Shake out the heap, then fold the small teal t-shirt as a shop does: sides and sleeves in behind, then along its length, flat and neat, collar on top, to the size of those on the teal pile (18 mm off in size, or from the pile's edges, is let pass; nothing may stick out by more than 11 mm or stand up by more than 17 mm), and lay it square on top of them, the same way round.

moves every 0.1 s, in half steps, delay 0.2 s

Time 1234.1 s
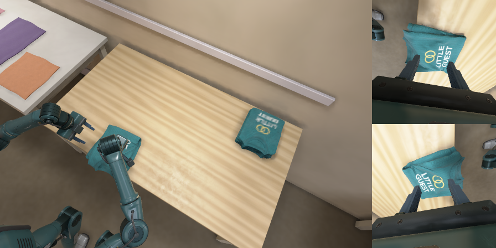C562 R437719331487596525454517413060e468698253 L400719350529596504545483588060e318698333

hold
hold
L500500500
hold
R500502500
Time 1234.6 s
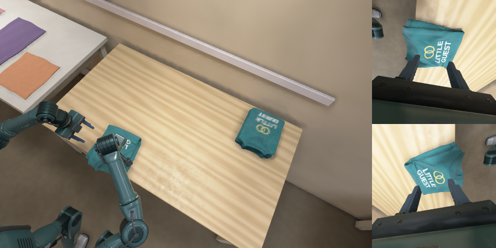C562 R437719331486596526454517413060e469698253 L401719350529596503545483587060e318698333

hold
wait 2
R491512484511500498490 L491512482510500491490
R484524467525498494500 L485524463519502483500
R480528455532498494500 L481528453523502478500
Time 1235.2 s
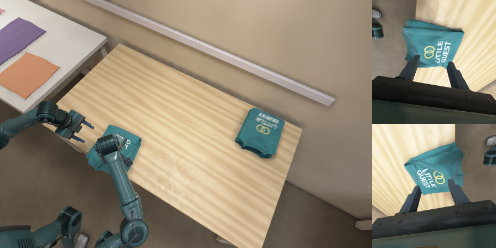C562 R437719331487595527454518413060e470699252 L401719350530595504545482587060e316700333

R480526455532496494500 L482526454521502478500
R481528457530496494500 L482526454521504478500
R481528457528496493500 L481526453522506480500
R479526457528496493500 L481526453522506480500
